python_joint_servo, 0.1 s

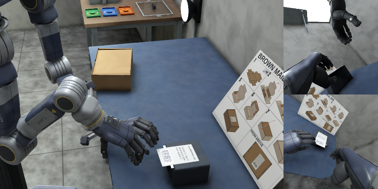R joints 30 9 -12 125 13 -97 -12, 414 -268 970, 1 0 -100, 100 0 1, 72, tips 15 3 125, 21 90 126, 4 90 125, -13 91 122, -27 91 108. L joints -18 9 -36 65 -137 -36 144, 486 -155 899, 78 -46 -43, -37 22 -90, 32, tips 15 -23 124, 21 -70 125, 4 -71 125, -12 -71 121, -27 -73 109. Torso joints 636. Base. Camera 506 -969 1638, -4 83 -55, 100 5 0
right.servo_j([0.515, 0.152, -0.201, 2.178, 0.222, -1.693, -0.210])
right.gripper.move(0.072)
right.move_thumb(0.015, 0.003, 0.125)
right.move_index(0.021, 0.090, 0.126)
right.move_middle(0.004, 0.090, 0.125)
right.move_ring(-0.013, 0.091, 0.122)
right.move_little(-0.027, 0.091, 0.108)
left.servo_j([-0.318, 0.157, -0.631, 1.136, -2.393, -0.634, 2.509])
left.gripper.move(0.032)
left.move_thumb(0.015, -0.023, 0.124)
left.move_index(0.021, -0.070, 0.125)
left.move_middle(0.004, -0.071, 0.125)
left.move_ring(-0.012, -0.071, 0.121)
left.move_little(-0.027, -0.073, 0.109)
torso.move(0.636)
base.move(0.000, 0.000, 0.000)

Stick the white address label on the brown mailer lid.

right.servo_j([0.527, 0.162, -0.189, 2.180, 0.236, -1.708, -0.225])
right.move_thumb(0.015, 0.004, 0.125)
right.move_ring(-0.012, 0.091, 0.122)
right.move_little(-0.028, 0.093, 0.108)
left.servo_j([-0.304, 0.243, -0.700, 1.055, -2.314, -0.659, 2.503])
left.move_index(0.021, -0.071, 0.126)
